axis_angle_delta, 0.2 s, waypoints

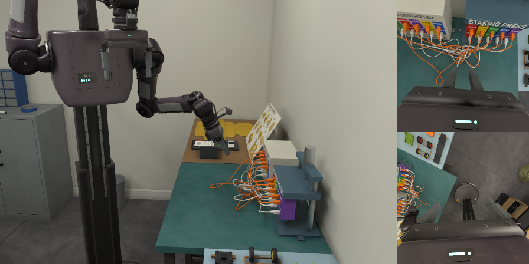R 442 36 591, 0 0 -100, 0 -100 0, 110. L 280 481 231, 26 43 -87, 86 -52 0, 30. Base. Camera 1366 -211 706, -85 44 -29, 45 89 0

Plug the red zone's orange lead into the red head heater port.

done
